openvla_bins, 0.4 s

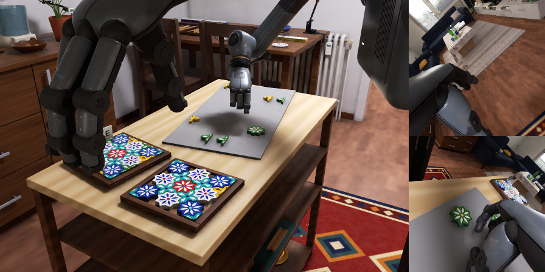R 125 -81 1194, 2 90 43, -12 42 -90, 14, tips 17 25 108, 26 68 109, 6 43 75, -13 40 66. L -64 -15 314, 1 90 43, 63 -34 69, 96, tips 17 13 122, 29 -106 123, 6 -107 125, -18 -107 121. Base. Camera 1285, -1 -90 -44

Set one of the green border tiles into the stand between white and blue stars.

178 96 192 128 167 147 36 128 128 128 128 128 128 128 128 128 128 128 128 128 128 128 128 128 128 255 128 128 128 128 128 128 128 128 128 128 128 128 128 128 128
